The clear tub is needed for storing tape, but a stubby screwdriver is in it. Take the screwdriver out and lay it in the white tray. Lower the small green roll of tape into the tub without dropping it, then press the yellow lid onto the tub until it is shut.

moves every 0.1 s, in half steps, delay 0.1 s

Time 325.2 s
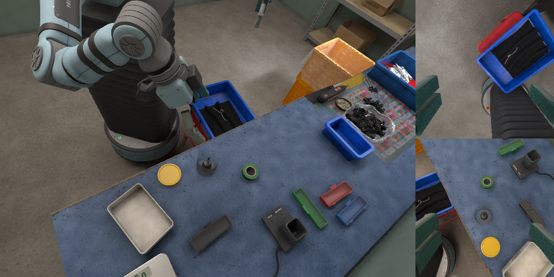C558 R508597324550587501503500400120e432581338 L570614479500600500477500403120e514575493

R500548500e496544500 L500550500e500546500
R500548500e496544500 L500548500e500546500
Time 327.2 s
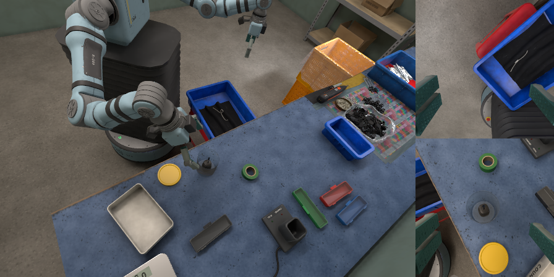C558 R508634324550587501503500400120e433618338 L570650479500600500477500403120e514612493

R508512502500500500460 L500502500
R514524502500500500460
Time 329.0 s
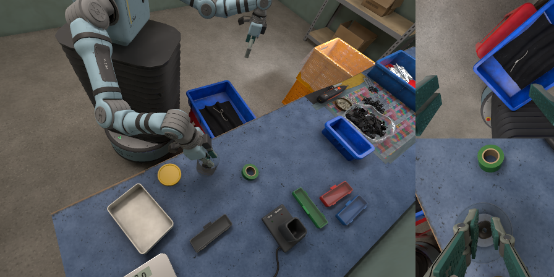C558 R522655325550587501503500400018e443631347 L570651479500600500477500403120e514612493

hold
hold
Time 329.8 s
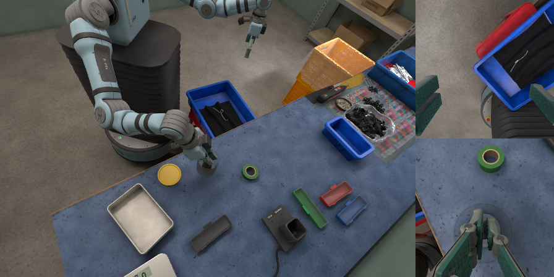C558 R522656325550586502503500400005e443631347 L570651479500600500477500403120e514612493

R500444500
R500422500
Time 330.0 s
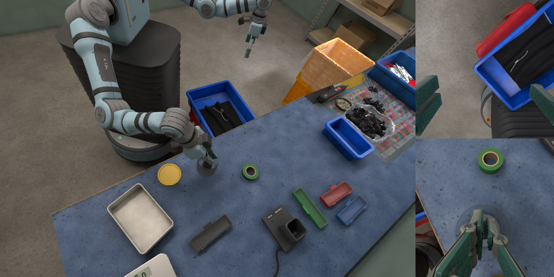C558 R522652325551586501503500400005e443630347 L570651479500600500477500403120e514612493

R501414498499500502500
R500412487496494505500
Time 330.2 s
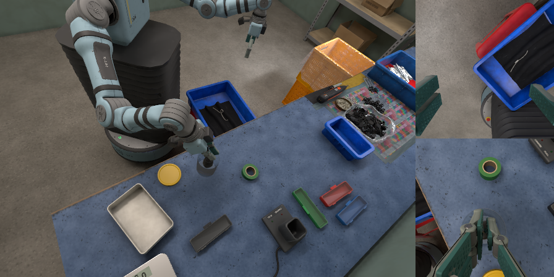C558 R522643325550586501503500400005e446627346 L570651479500600500477500403120e514612493

R495424469490486511500
R473462436478470523500
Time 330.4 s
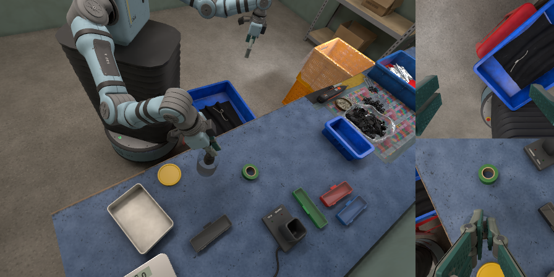C558 R521634323548588502506498400005e450622345 L570651479500600500477500403120e514612493

R450504411465454532500
R427532407460446536500
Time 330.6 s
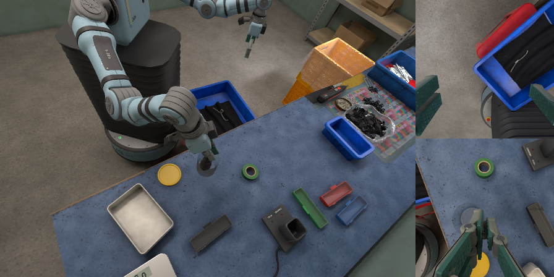C558 R518632315539592500520492402005e455615345 L570651479500600500477500403120e514612493

R412542415457444539500
R404546427456442541500
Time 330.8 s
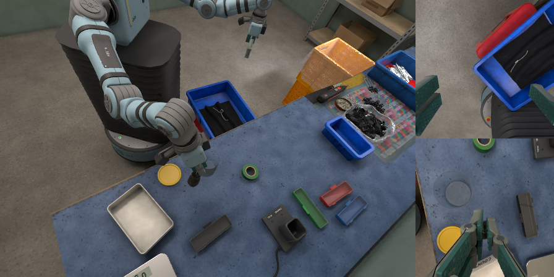C558 R509636306527596494541483411005e456612344 L570651479500600500477500403120e514612493

R398546435454438545500
R394546443453436546500
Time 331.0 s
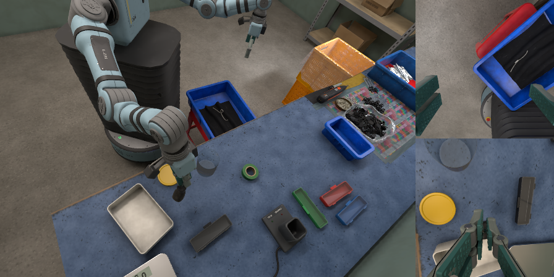C558 R499641298515597483563477426005e452614343 L570651479500600500477500403120e514612493

R395544450455436547500
R396540459454434549500
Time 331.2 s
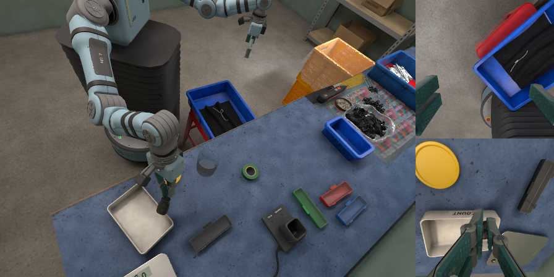C558 R488646292505594468582477447005e444619341 L570651479500600500477500403120e514612493

R407532471458438546500
R428522483468450538500
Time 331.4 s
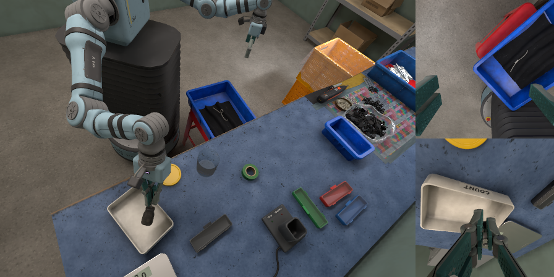C558 R477650288498587451595486472005e430622339 L570651479500600500477500403120e514612493

R453512491481466526500
R477506498493484514500
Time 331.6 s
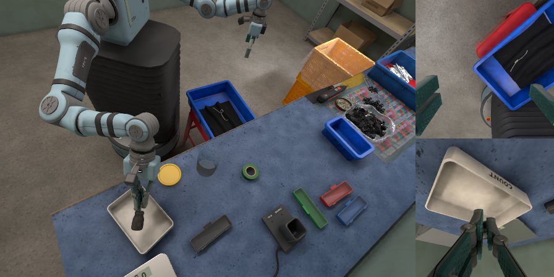C558 R471653287497581441599496489005e417618337 L570651479500600500477500403120e514612493

R493502501500496504500
hold
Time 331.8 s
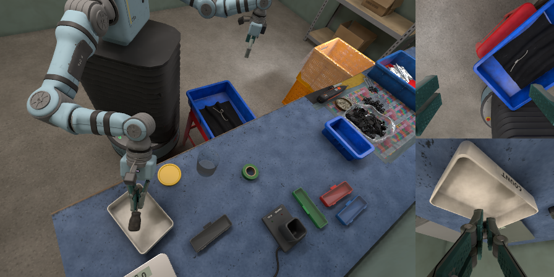C558 R469653287496580440600500494005e413614336 L570651479500600500477500403120e514612493

R500498500
hold
hold
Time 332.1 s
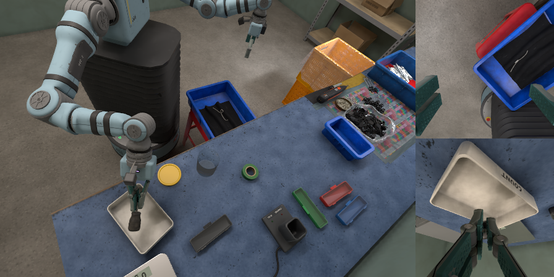C558 R469653287496580440600500493005e413613336 L570651479500600500477500403120e514612493

R506514501
R511532501
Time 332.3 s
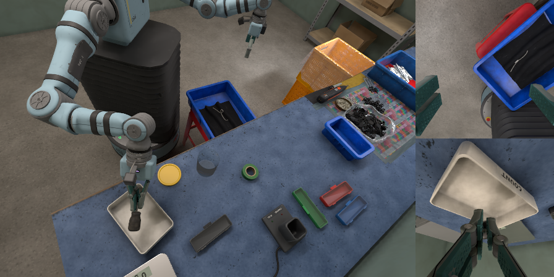C558 R469653287496580440600500493005e413613336 L570651479500600500477500403120e514612493

R508542502498498499500
R502542501
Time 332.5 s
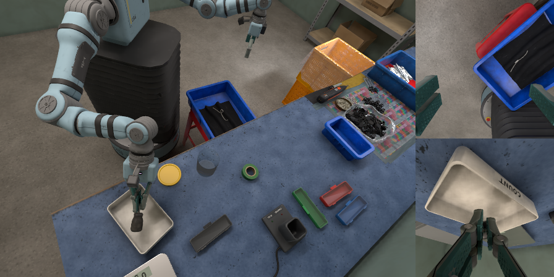C558 R470657287496580440600500493005e415618337 L570651479500600500477500403120e514612493

R499534502
R501522503
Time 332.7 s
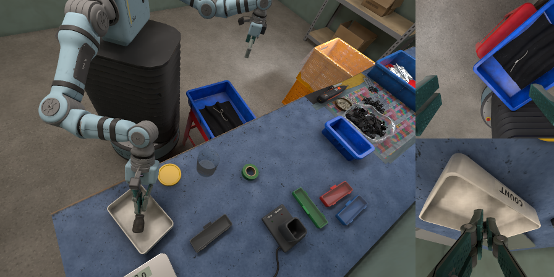C558 R470662287496580440600500494005e415621338 L570651479500600500477500403120e514612493

hold
R500502500
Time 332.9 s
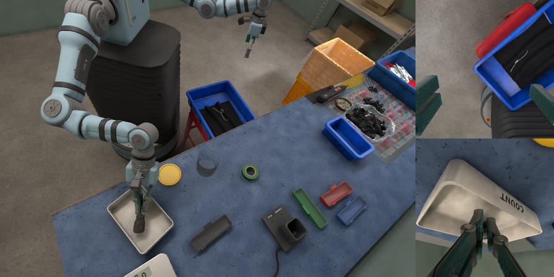C558 R471664287497580440600500494005e415623339 L570651479500600500477500403120e514612493

hold
hold
R499500502500500500522
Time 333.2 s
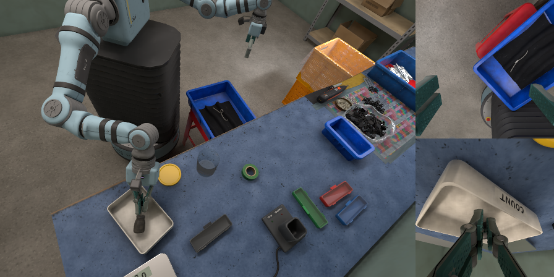C558 R471664287497580440600500494005e415623339 L570651479500600500477500403120e514612493

hold
hold
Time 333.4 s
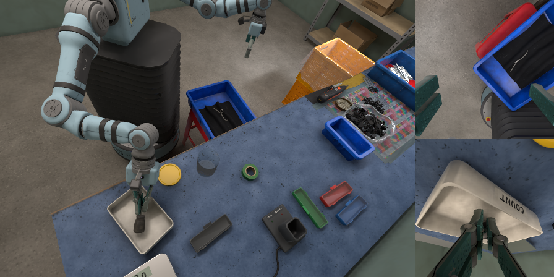C558 R470664287497580440600500494008e415623339 L570651479500600500477500403120e514612493

hold
R500496500
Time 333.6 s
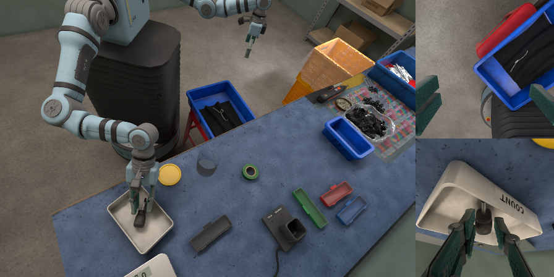C558 R470664287497580440600500494028e415623339 L570651479500600500477500403120e514612493

R499476506
R500454513
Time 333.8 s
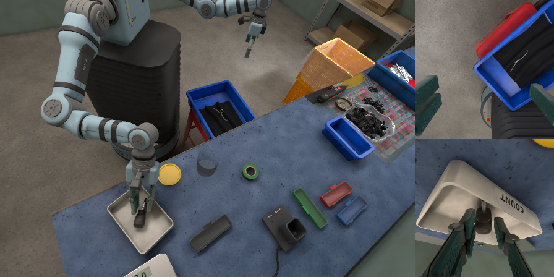C558 R470663287497580440600500494028e415623339 L570651479500600500477500403120e514612493

R506438516501502498500
R516432517503508495506
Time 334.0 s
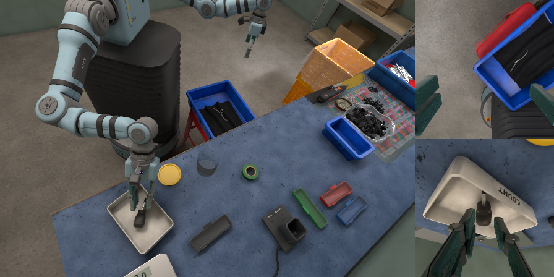C558 R471658289497580440600500494028e414619338 L570651479500600500477500403120e514612493

R549436513507526481500
R584446510514542467540
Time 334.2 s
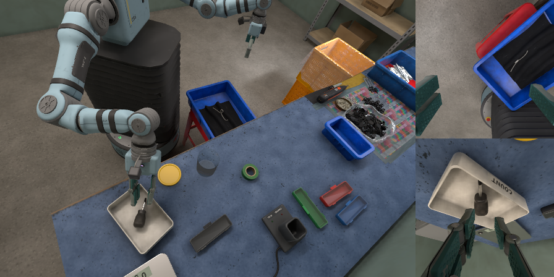C558 R473650290497581441599496489034e416618337 L570651479500600500477500403120e514612493

R611456514517550459540
R619462520516552457540
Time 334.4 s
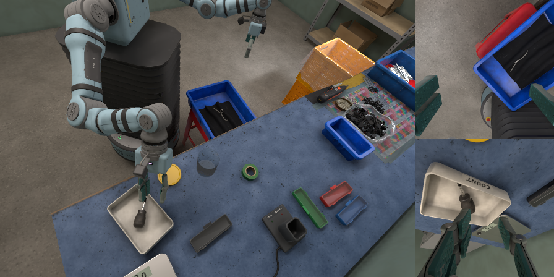C558 R483645291499585447594484471050e430623340 L570651479501600500477500403120e514612493

R620468527515554456529
R620476531513554455500
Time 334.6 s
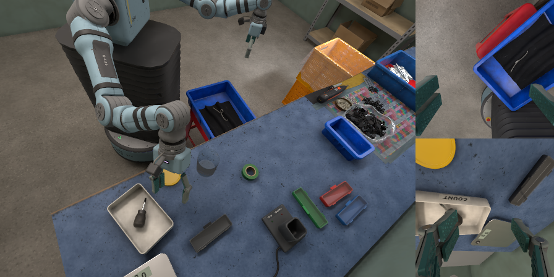C558 R496641293502589454583473452087e447623344 L570651479500600500477500403120e514612493

R621484534513554455500
R620492536513554455500
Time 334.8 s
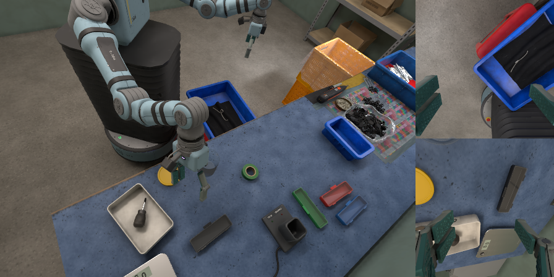C558 R508639296507590458567464435088e459619349 L570651479501600500477500403120e514612493

R620500540514556451500
R618508546515556450500
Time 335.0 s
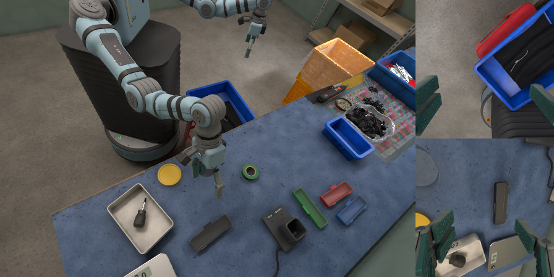C558 R521639300513591461546460421088e468614354 L570651479501600500477500403120e514612493

R614518548516558448500
R611528551517560446500
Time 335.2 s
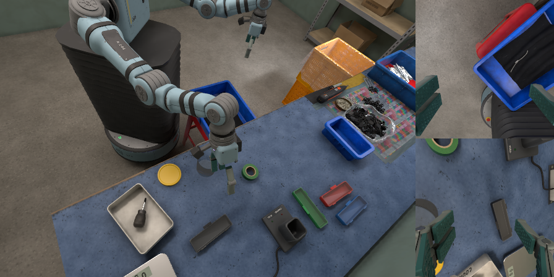C558 R533641305521590463520459411088e474610358 L570651479500600500477500403120e514612493

R603540554518564444500
R593552556519564442500
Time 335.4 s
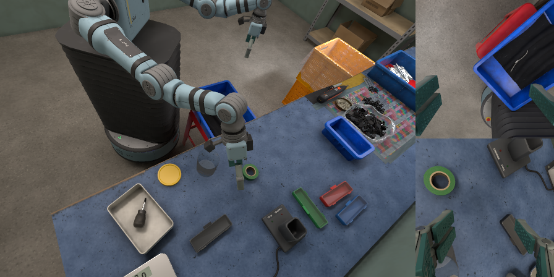C558 R545644310530588463491464407088e478608362 L570651479500600500477500403120e514612493

R577564557521564443500
R560568555520562445500
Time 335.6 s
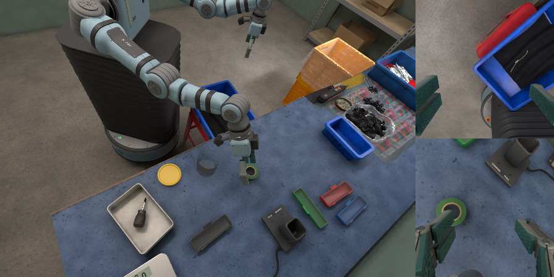C558 R554650316538584461463475411088e480611367 L570651479500600500477500403120e514612493

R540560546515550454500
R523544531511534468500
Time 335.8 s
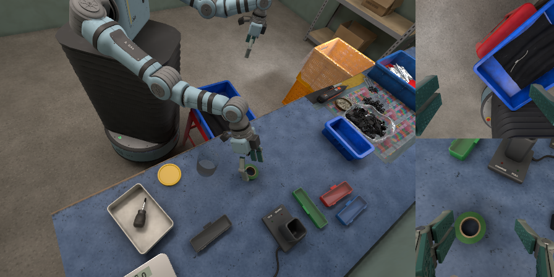C558 R559658321543579457440490421088e481617371 L570651479500600500477500403120e514612493

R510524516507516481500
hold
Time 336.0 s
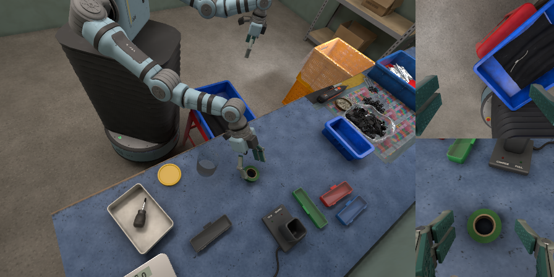C558 R561662324546576455431499427088e480622374 L570651479500600500477500403120e514612493

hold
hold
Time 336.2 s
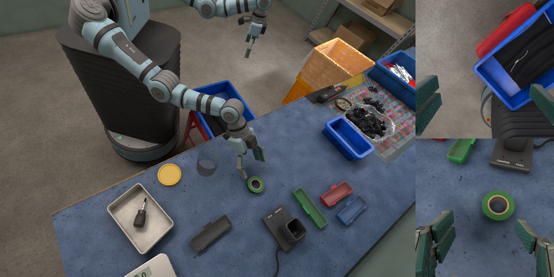C558 R561662324547576455431500428088e479624375 L570651479500600500477500403120e514612493

R504488487494504495500
R509476471489508490500
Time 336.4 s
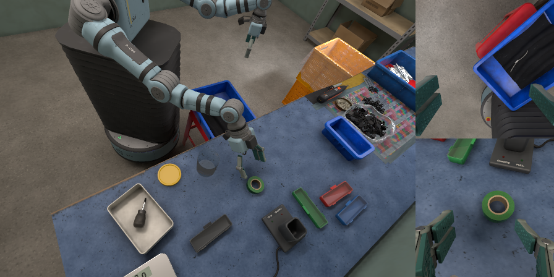C558 R561662324548575455431500428088e479624375 L570651479500600500477500403120e514612493

R512466461486512489500
R515462456485514486500
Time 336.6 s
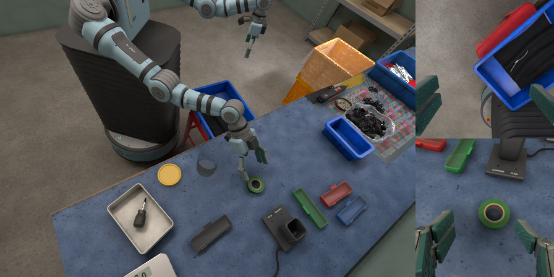C558 R563659320549571450428500430088e480623374 L570651479500600500477500403120e514612493

R512464461486512487500
R509472471489508490500
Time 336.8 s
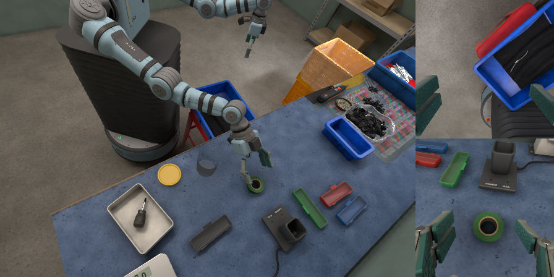C558 R564655315550566443425500434088e481620374 L570651479500600500477500403120e514612493

R506484483492504494500
hold
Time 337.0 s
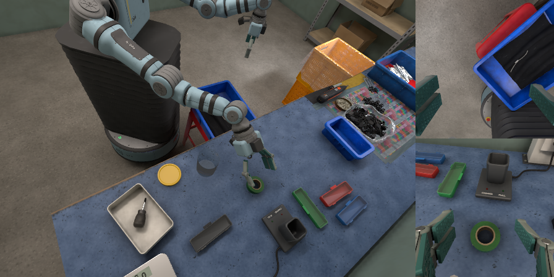C558 R565653313550563440423500436088e482618374 L570651479500600500477500403120e514612493

hold
R500498500
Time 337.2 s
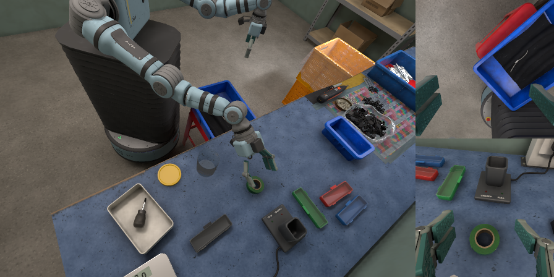C558 R565652312550562439423499436088e482617374 L570651479500600500477500403120e514612493

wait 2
R500504500e500506500 L500504500e500506500
R500518500e500520500 L500518500e500520500
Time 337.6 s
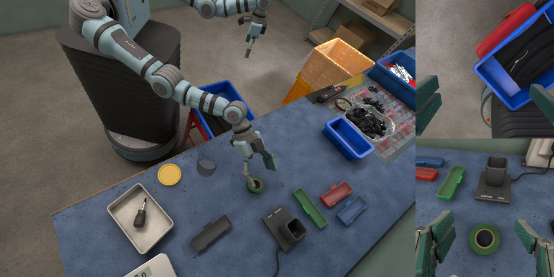C558 R565652312550562439423499436088e482617374 L570651479500600500477500403120e514612493

R500534500e500536500 L500534500e500536500
R500546500e500544500 L500546500e500546500
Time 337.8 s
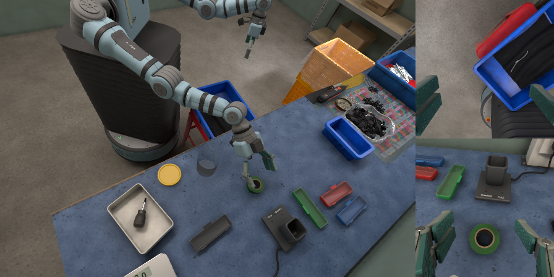C558 R565654312550561439423499436088e482619374 L570652479500600500477500403120e514614493

R500552500e500544500 L500550500e500548500
R500548500e500542500 L500548500e500546500
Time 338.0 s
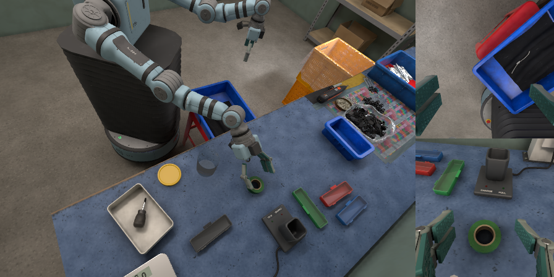C558 R565659312550562439423499436088e482624374 L570658479500600500477500403120e514619493

R499538502e500544500 L497540501e500542500
R499520502e500534500 L497522501e500528500
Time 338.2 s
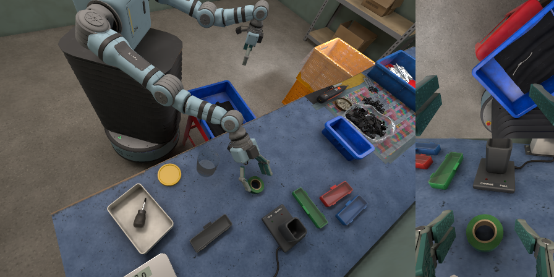C558 R565665312550562439423499436088e482629374 L570663479500600500477500403120e514624493

R500506500e500514500 L500506500
hold
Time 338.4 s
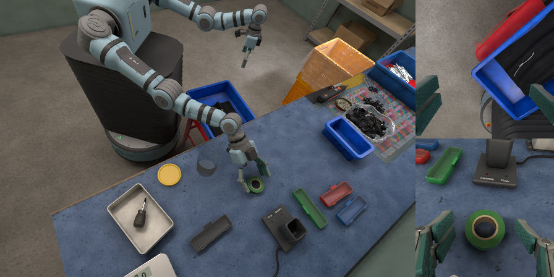C558 R565667313550562439423499436088e482633374 L570666479500600500477500403120e514628493

hold
hold
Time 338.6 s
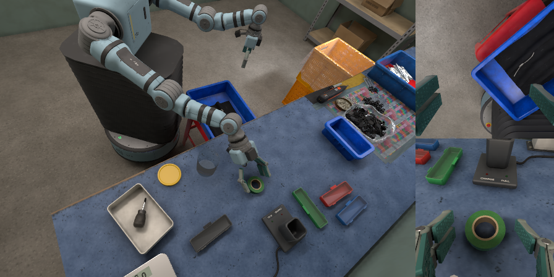C558 R565667312550561439423499436088e482633374 L570666479500600500477500403120e514627493

hold
R500508500501502498500
